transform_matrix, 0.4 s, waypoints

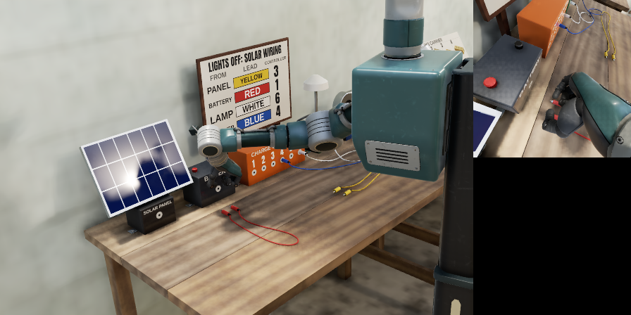R 650 -152 85, 36 6 -93, -30 -94 -17, 13, tips 17 27 106, 17 66 108, 6 43 74, -10 40 66, -21 40 59. Base. Camera -242 1016 770, 53 -76 -37, -83 -54 -8
matrix: 0.882 -0.300 0.363 0.650 -0.342 -0.938 0.055 -0.152 0.324 -0.173 -0.930 0.085; gripper: 0.013; thumb: 0.017 0.027 0.106; index: 0.017 0.066 0.108; middle: 0.006 0.043 0.074; ring: -0.010 0.040 0.066; little: -0.021 0.040 0.059
base: 0.000 0.000 0.000

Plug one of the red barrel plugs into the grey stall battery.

matrix: 0.902 -0.272 0.334 0.589 -0.256 -0.962 -0.091 -0.121 0.346 -0.004 -0.938 0.043; thumb: 0.017 0.027 0.107; little: -0.021 0.040 0.060
base: 0.000 0.001 0.000
